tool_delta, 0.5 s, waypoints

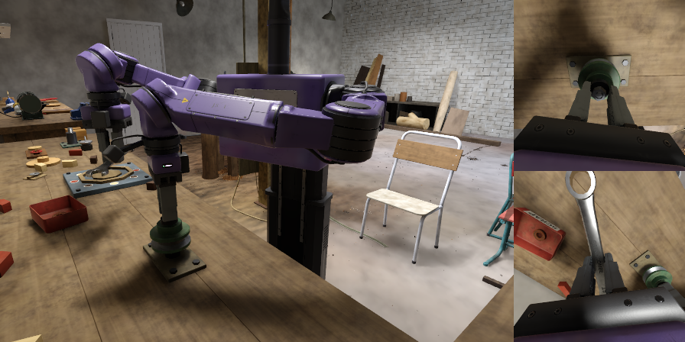R -347 198 735, 0 100 0, 100 0 4, 19. L -180 268 580, 0 100 0, -42 0 91, 29. Base. Camera 379, 0 30 95, 100 1 0

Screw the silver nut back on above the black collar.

R500500499500500500482 L499500500501500347500 B500500500
